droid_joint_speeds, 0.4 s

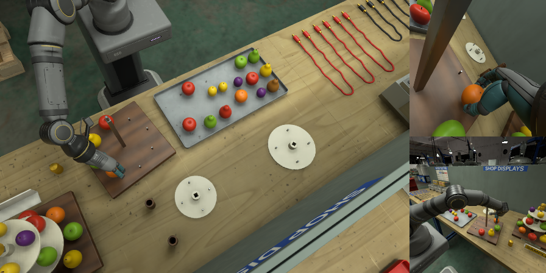R joints 47 59 22 63 22 47 -80, 573 -229 76, -1 2 -100, 87 49 0, 43, tips 13 9 105, 17 64 106, 3 65 105. Torso joints 579. Base. Camera 890 -145 909, -30 24 -92, 51 86 6

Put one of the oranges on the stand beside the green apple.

[0.00, 0.12, 0.00, -0.09, 0.02, 0.02, 0.00, 0.65, 0.000, 0.000, 0.000, 0.000, 0.000, 0.000, 0.000, 0.000, 0.000, 0.000, 0.000, 0.000, 0.000]
